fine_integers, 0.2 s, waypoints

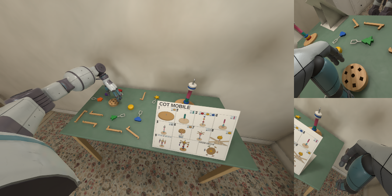R 618 -409 362, 0 0 -100, 92 39 0, 38, tips 21 29 153, 34 87 154, 9 87 154. L 639 627 66, 1 1 -100, 0 100 1, 99, tips 21 2 153, 34 -118 155, 9 -118 155. Base. Head 30 42. Camera 218 42 646, 64 37 -67, 50 -87 0
61765,-40870,36157,-17404,-26124,-58,3805,2100,2863,15309,3372,8698,15444,879,8717,15422,63888,62702,6558,2,31357,121,9942,2100,219,15310,3358,-11766,15485,927,-11760,15453,0,0,0,5244,7349

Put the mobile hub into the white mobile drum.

61739,-40865,36102,-17367,-26136,-53,3804,2116,2859,15306,3355,8681,15463,850,8687,15325,62088,62817,4058,-60,31323,83,9943,2109,208,15313,3355,-11787,15482,923,-11781,15454,-4,-11,-8,5171,7385
